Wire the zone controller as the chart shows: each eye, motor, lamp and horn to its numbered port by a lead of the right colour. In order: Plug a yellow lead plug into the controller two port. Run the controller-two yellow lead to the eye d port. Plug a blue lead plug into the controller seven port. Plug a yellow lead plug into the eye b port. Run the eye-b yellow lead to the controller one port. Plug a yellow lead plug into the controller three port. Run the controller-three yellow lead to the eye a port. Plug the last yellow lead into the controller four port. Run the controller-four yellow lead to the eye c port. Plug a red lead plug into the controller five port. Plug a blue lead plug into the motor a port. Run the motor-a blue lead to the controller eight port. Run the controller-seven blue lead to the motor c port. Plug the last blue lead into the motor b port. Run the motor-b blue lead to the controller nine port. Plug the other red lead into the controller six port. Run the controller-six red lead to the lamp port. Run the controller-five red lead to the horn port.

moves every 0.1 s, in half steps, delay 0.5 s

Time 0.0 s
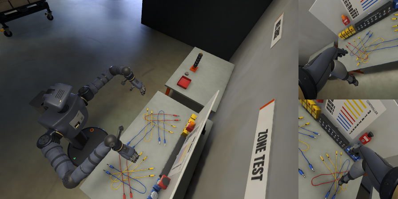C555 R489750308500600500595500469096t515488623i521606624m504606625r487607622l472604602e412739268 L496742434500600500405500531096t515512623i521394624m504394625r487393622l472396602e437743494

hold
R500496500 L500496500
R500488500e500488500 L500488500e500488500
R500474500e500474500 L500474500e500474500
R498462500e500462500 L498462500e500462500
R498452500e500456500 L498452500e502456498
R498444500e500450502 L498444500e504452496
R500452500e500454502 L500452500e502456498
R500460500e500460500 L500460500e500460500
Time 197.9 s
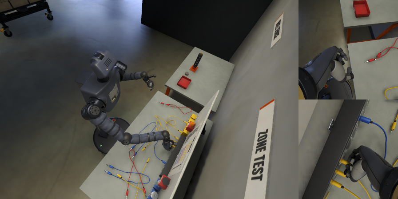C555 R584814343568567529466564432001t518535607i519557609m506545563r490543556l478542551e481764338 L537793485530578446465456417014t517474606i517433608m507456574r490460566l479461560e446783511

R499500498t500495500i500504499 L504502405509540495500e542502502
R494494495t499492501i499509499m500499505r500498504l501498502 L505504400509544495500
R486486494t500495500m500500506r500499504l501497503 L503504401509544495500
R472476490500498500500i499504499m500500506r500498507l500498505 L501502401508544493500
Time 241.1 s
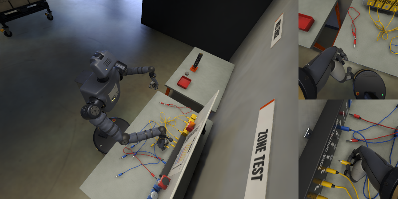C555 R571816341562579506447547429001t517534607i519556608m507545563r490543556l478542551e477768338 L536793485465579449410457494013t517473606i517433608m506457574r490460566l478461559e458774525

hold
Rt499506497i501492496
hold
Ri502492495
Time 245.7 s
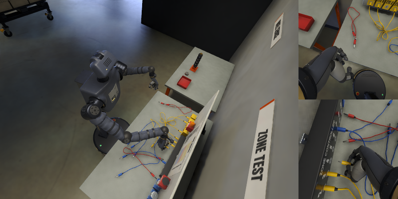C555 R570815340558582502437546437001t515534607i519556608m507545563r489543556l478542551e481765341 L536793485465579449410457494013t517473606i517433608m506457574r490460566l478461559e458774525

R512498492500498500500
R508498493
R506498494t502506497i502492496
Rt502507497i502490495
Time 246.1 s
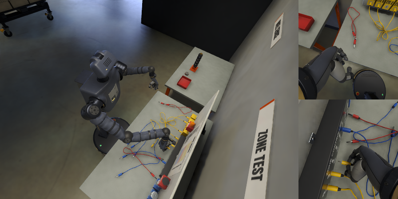C555 R574815337556583508440546434001t515534607i519556608m507545563r489543556l478542551e483762340 L536793485465579449410457494013t517473606i517433608m506457574r490460566l478461559e458774525

Rt502508496i502489494
Rt502509496i502489493
Rt503511495i503487492
hold
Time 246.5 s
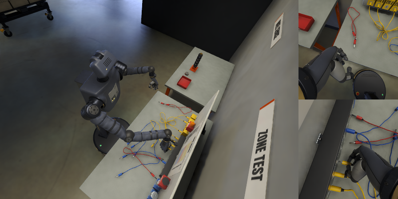C555 R576815336555583510441546433001t514534606i518556608m507545563r489543556l478542551e486759341 L536793485465579449410457494013t517473606i517433608m506457574r490460566l478461559e458774525

hold
Ri503487491
hold
hold
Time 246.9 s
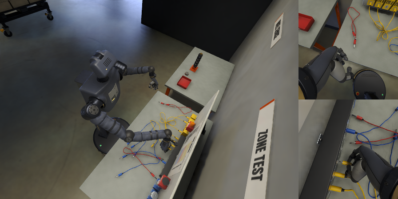C555 R576815336555583510441546433001t513535606i519556608m507545563r489543556l478542551e486759341 L536793485465579449410457494013t517473606i517433608m506457574r490460566l478461559e458774525

R502500499
R496500501
R489500506499500498500
R485502511497502497500t501509496i502488492
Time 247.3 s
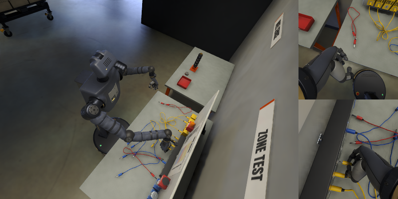C555 R576815336555583509442546433001t513535606i518556608m507545563r489543556l478542551e486759341 L536793485465579449410457494013t517473606i517433608m506457574r490460566l478461559e458774525

R481502512496504495500t502505498i502492496
R479502515496504493500t502504498i500494496
R483502512496502493500i498495497
R488502508496502495500
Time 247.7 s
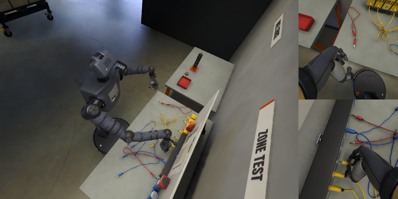C555 R576815336555583509442546433001t514535606i519556608m507545563r489543556l478542551e485760341 L536793485465579449410457494013t517473606i517433608m506457574r490460566l478461559e458774525

R493500504i501493496
R499500503
hold
R500500500
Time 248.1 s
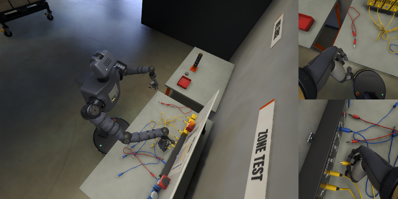C555 R572815339559581506442547433001t514534606i520556608m507545563r489543556l478542551e481764340 L536793485465579449410457494013t517473606i517433608m506457574r490460566l478461559e458774525

hold
hold
hold
hold
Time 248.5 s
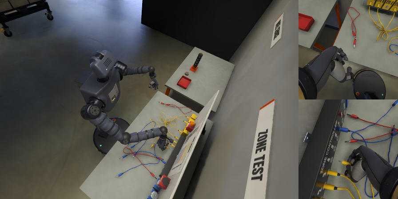C555 R571815340560580504442547433001t515534606i519556608m507545563r489543556l478542551e479766339 L536793485465579449410457494013t517473606i517433608m506457574r490460566l478461559e458774525

R505498496501498502500
R510496491504494505500
R517492486505490509500
R520492483505490509500
R521494485504492507500
R517496488503496503500
R512498492503498501500
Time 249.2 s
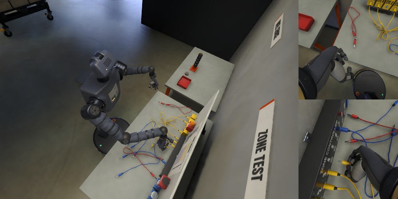C555 R571815339560580505443547433001t515534606i519556608m507545563r489543556l478542551e479766339 L536793485465579449410457494013t517473606i517433608m506457574r490460566l478461559e458774525

R506500494
R506498494t502506498i502492495
Rt502507497i502491494
Rt502508496i502489493
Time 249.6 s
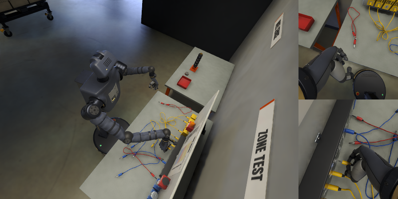C555 R575814336554583511444546431001t515534606i519556608m507545563r489543556l478542551e484761340 L536793485465579449410457494013t517473606i517433608m506457574r490460566l478461559e458774525

Rt502509496
Rt503511495i502487491
hold
hold
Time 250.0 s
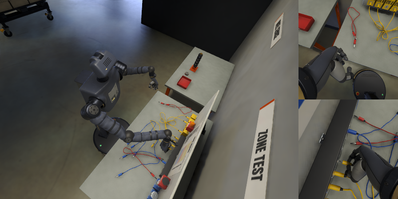C555 R576814336554583513444546431001t514535606i519556608m507545563r489543556l478542551e485760340 L536793485465579449410457494013t517473606i517433608m506457574r490460566l478461559e458774525

Ri502487492
hold
hold
hold
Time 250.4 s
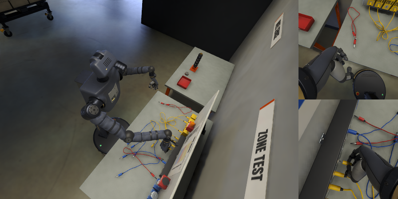C555 R576814336554583513444546431001t514535606i519556608m507545563r489543556l478542551e485760340 L536793485465579449410457494013t517473606i517433608m506457574r490460566l478461559e458774525

R501498497
R496498501t503510496i503487491
R490502507497502499500e491508490
R485504511497506497500t502508496i503488492
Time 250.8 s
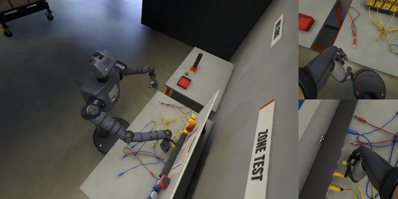C555 R576814336554583513444546431001t513535606i518556608m507545563r489543556l478542551e485760340 L536793485465579449410457494013t517473606i517433608m506457574r490460566l478461559e458774525

R479506515494508494500t502505498i502492495
R480506517493510492500t502504498i501493496
R483504514496508493500
R488502508496506495500
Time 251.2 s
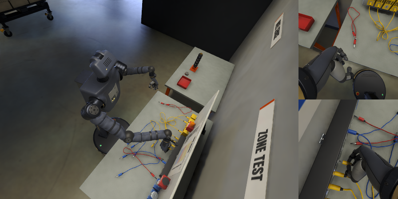C555 R576814336554583513445547431001t514535606i518556608m507545563r489543556l478542551e485760340 L536793485465579449410457494013t517473606i517433608m506457574r490460566l478461559e458774525

hold
R498502501500502500500
hold
hold
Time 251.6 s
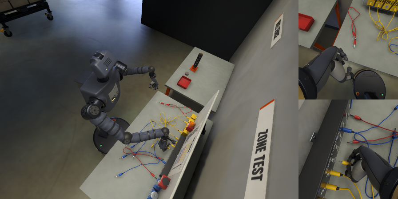C555 R572815339558581507443546432001t514534606i519556608m507545563r489543556l478542551e481764339 L536793485465579449410457494013t517473606i517433608m506457574r490460566l478461559e458774525

hold
hold
hold
R505500496501496502500
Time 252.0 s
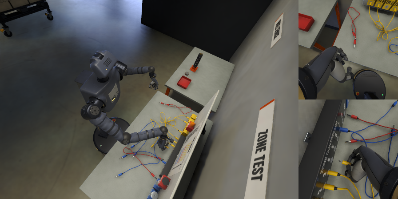C555 R571815339560580504442546433001t515534606i518556608m507545563r489543556l478542551e480766339 L536793485465579449410457494013t517473606i517433608m506457574r490460566l478461559e458774525

R510500493503492503500
R517500486506488505500
R520500483506488505500
R521498485503490503500
R515498489501494504500
R512498492
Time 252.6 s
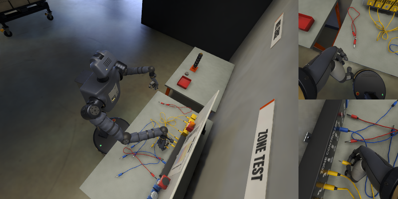C555 R571815339559580504442546433001t515534606i518556608m507545563r489543556l478542551e480765339 L536793485465579449410457494013t517473606i517433608m506457574r490460566l478461559e458774525

R509500495
hold
Ri502492495
R501498497t501506497i502491494
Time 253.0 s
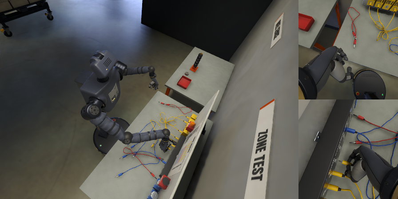C555 R575815337556582512446547430001t515534606i518556608m507545563r489543556l478542551e483762339 L536793485465579449410457494013t517473606i517433608m506457574r490460566l478461559e458774525

Rt501507497i502490494
Rt501509496i502488492
Rt502510495i503487491
Rt502511495
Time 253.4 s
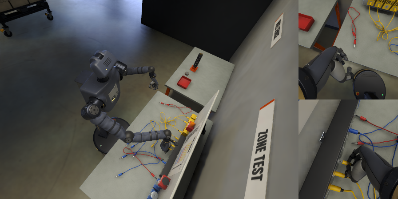C555 R577815336555583512446546429001t515534606i518556608m507545563r489543556l478542551e485760340 L536793485465579449410457494013t517473606i517433608m506457574r490460566l478461559e458774525

hold
Rt502509496i502488492
Rt502507497i502489493
Rt502509496i502488492
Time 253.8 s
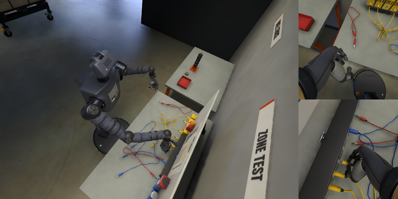C555 R577815336555583512446546430001t514535606i519556608m507545563r489543556l478542551e485760340 L536793485465579449410457494013t517473606i517433608m506457574r490460566l478461559e458774525

Rt502511495
R505496503499502498500t503517491i499484488
R504494501499508498500i501482487
R508494498499510498500t504517491i502481486
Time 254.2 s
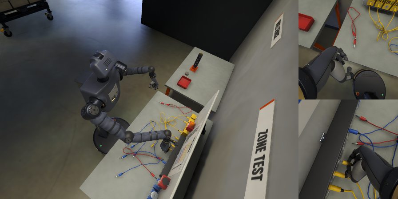C555 R577815335555583512446546430001t514535606i519556608m507545563r489543556l478542551e485760340 L536793485465579449410457494013t517473606i517433608m506457574r490460566l478461559e458774525

R511494494497508499500i503481485
R516496491
R520496490
R522494489
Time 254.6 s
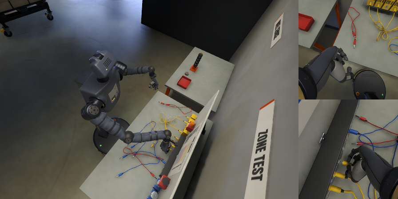C555 R577815335555582512446546430001t513535606i520556608m507545563r489543556l478542551e485760340 L536793485465579449410457494013t517473606i517433608m506457574r490460566l478461559e458774525

R522494489
hold
hold
R511496496
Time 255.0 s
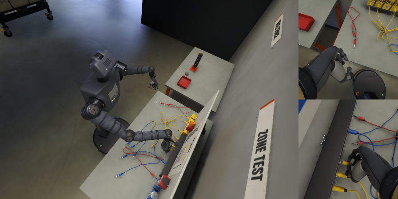C555 R578815335556582508442546433000t513535606i519556609m507545563r489543556l478542551e487758342 L536793485465579449410457494013t517473606i517433608m506457574r490460566l478461559e458774525

Rt507515493i504480484
hold
hold
R504496499
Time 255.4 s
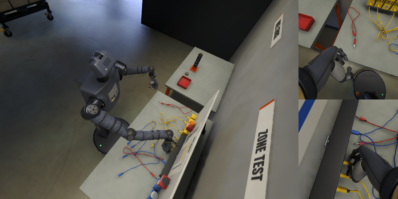C555 R580814334556582508442546433000t511536605i519557609m507545563r489543556l478542551e489756343 L536793485465579449410457494013t517473606i517433608m506457574r490460566l478461559e458774525

R495498504
R493498504
hold
hold
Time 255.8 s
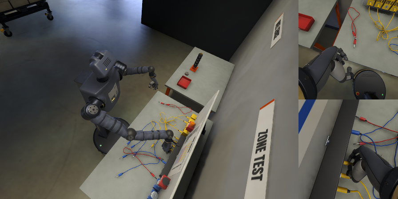C555 R580815333556582508442546433000t510536605i519557609m507545563r489543556l478542551e489756343 L536793485465579449410457495013t517473606i517433608m506457574r490460566l478461559e458774525

Ri504479483
hold
Rt504514493i504481485 Li500501500
R498498501t501507497i501491494 L502500493
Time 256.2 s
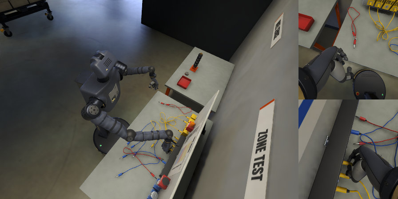C555 R580815334557582508443546432000t512536606i519557609m507545563r489543556l478542551e488757342 L537793485465579449410457494013t517473606i517433608m506457574r490460566l478461559e458774525

Rt499500500i499500500 L505500482501502496500
Rt500498500i500502500 L512500465501504491500
R498500501t500496500i500503499 L519502446503506489500
Rt500495500i500503499 L525504427502506487500
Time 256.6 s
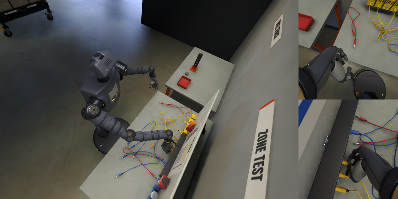C555 R580814334557582508443546432000t513535606i519556609m507545563r489543556l478542551e488757342 L536793485465579449410457494013t517473606i517433608m506457574r490460566l478461559e458774525

R501500497t501492500i499510499m500499504r500499502l500499501 L530504415503508484500
R499496496t504495500i499508499m500498507r500498506l501498505 L533504410503510482500
R493488498m500498508r500499505l501499504 L534504408503510482500
R482478497t504500501m499500506r500499503l501498504 L531504406503508482500
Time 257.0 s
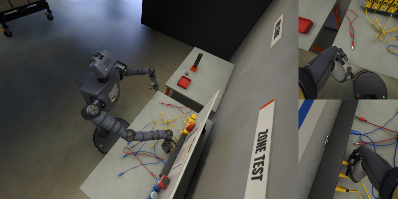C555 R579814334557582508443546432002t512534606i518558609m507545563r489543556l478542551e488757342 L538793480467581451408461496013t517473606i517433608m506457574r490460566l478461559e459774524

R474468496m499501504r501498504l501499504 L532504408502508480500
R462462491500494500500m500501503e465520454 L532504408502510480500
R448458489500486500500l500500503e453522443 L531504411501510483500
R434462483500478500500i500499500r500500502e437526432 L531504411501508483500
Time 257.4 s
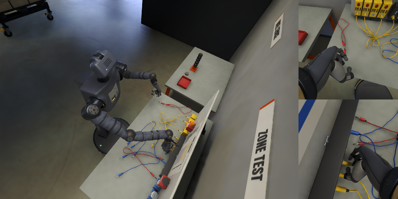C555 R579814334557582508443546432013t514527606i518567608m507543568r490541559l478540554e488757342 L545794462474585455404471502013t517473606i517433608m506457574r490460566l478461559e467778519

R424466478499468498500l500500501 L529504413500508481500
R414472473497460499500 L525502421501508483500
R409474470497456499500r500501501 L523502432500508485500
R406480469499454498500 L518502450501506489500
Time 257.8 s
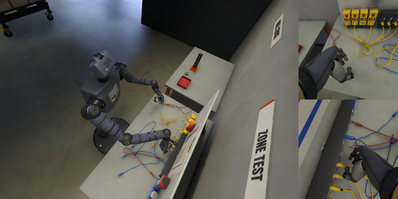C555 R573806333557582509445546431014t517527607i517568607m506544573r490539564l479539558e482761336 L552796442482589458402484508013t517473606i517433608m506457574r490460566l478461559e476782509

R406486469499452498500e391488419 L511502467500504494500
R404492469499452498500 L505500484499502496500
R404494469499452496500 L503500495
R404496469499452496500 L500500500
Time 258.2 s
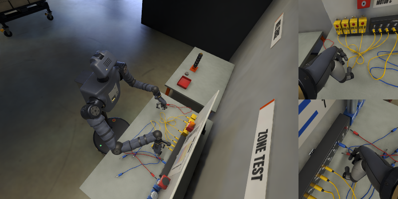C555 R556799328554581521463546419013t517527607i517567607m507544574r490539565l479539559e467766320 L559796425490591460401496514013t517473606i517433608m506457574r490460566l478461559e483785498

R406498469499452498500
R406498469501454497500
R406498469501454497500e390392449
R408496468501454497500e404366455
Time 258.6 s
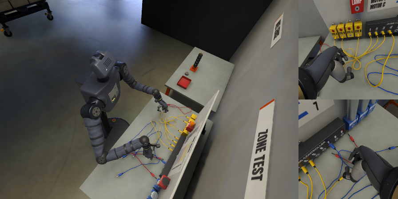C555 R535797322545581538494545411013t517527607i517567607m507544574r490540566l479539559e444765304 L561797418493591460401500517013t517473606i517433608m506457574r490460566l478461559e486786492

R409494470501454497500
R411492471501456497500
R414490474501456497500
R423490474501460497500
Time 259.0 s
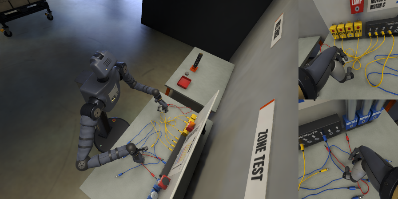C555 R515796316532580551525545414013t517527607i517567607m507544574r490540566l479539559e418752292 L561797418493591460401500517013t517473606i517433608m506457574r490460566l478461559e486786492

R433490475501466497500
R449492478501476497500
R466496484501484497500
R481498491500490500500
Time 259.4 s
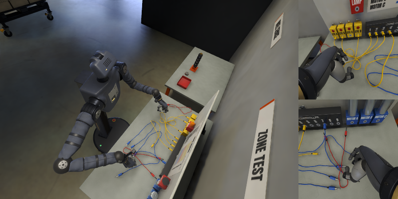C555 R494795311515579559553544428013t517527607i517567607m507544574r490540566l479539559e402720284 L561797418493591460401500517013t517473606i517433608m506457574r490460566l478461559e486786492

hold
hold
hold
hold
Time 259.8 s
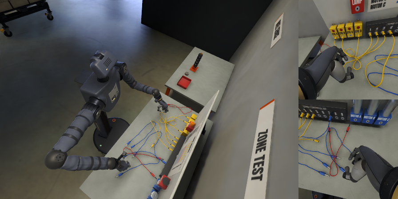C555 R481793306503579561569543441013t517527607i517567607m507544574r490540566l479539559e403692285 L561797419493591460401500517013t517473606i517433608m506457574r490460566l478461559e486786492

B500500495
B500500484
B500500469
R497500499 L499500496 B500500454
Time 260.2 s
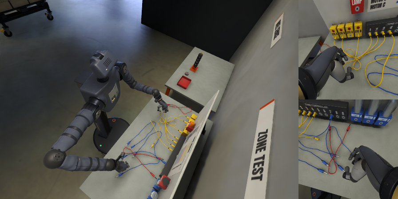C555 R480793306501579561570543444013t517527607i517567607m507544574r490540566l479539559e402691286 L561797418493591460401500517013t517473606i517433608m506457574r490460566l478461559e486786492

B500500442
R497500497 L498498496 B500500434
B500500429
R498500501 B500500426
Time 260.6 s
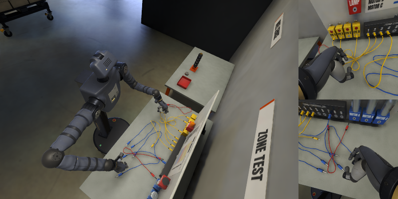C555 R476793304502579561569543442013t517527607i517567607m507544574r490540566l479539559e400691286 L561797415492591460402500520013t517473606i517433608m506457574r490460566l478461559e487786491

B500500426
B500500430
B500500438
B500500448
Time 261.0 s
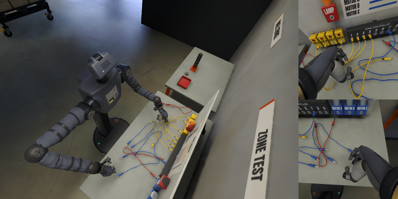C555 R454793296513579560557543431013t517527607i517567607m507544574r490540566l479539559e378691292 L557797390485591462407500537013t517473606i517433608m506457574r490460566l478461559e497786480

B500500461
B500500475
R503500500 L503500503 B500500489
R506500500 L502500504
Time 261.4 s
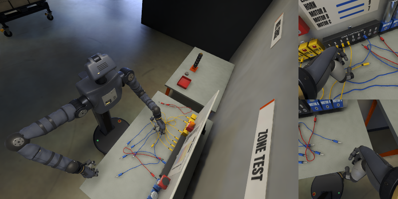C555 R427793292526579556541543420013t517527607i517567607m507544574r490540566l479539559e351691304 L547797362477591466417500556013t517473606i517433608m506457574r490460566l478461559e508786462

hold
L501500501
hold
hold
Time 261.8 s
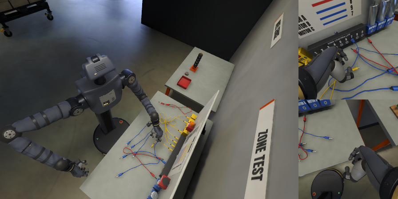C555 R413793293531579553533543416013t517527607i517567607m507544574r490540566l479539559e337691314 L540797350474591469423500564013t517473606i517433608m506457574r490460566l478461559e512786452

hold
L500510500
L500520500
L499538499
L500552497
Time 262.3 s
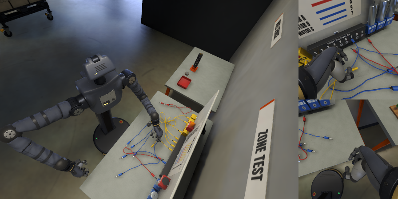C555 R414793293531579553533543416013t517527607i517567607m507544574r490540566l479539559e337691314 L541797350474591469423500564013t517473606i517433608m506457574r490460566l478461559e512786452

L500562497
L500564497
L501556499
L500542500
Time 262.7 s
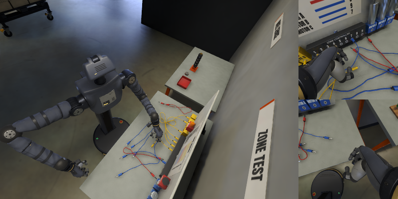C555 R414793293531579553533543416013t517527607i517567607m507544574r490540566l479539559e337691314 L541800350474591468423500564013t517473606i517433608m506457574r490460566l478461559e511786452

L500524500
L500512500
L500504500
hold
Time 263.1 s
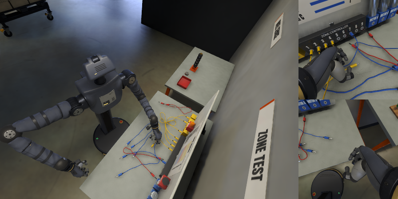C555 R414793293531579553533543416013t517527607i517567607m507544574r490540566l479539559e337691314 L541813349474591469423500564013t517473606i517433608m506457574r490460566l478461559e508788454

hold
hold
L501508496
L501518490
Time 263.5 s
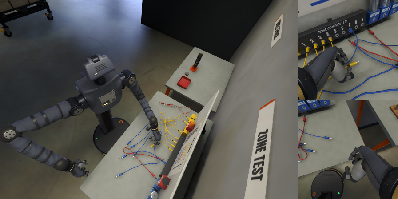C555 R414793293531579553533543416013t517527607i517567607m507544574r490540566l479539559e337691314 L541817349474591469423500564013t517473606i517433608m506457574r490460566l478461559e506788454

L501530484
L502536483
L502536489501502499500
L503530494
L501522499
L500516500
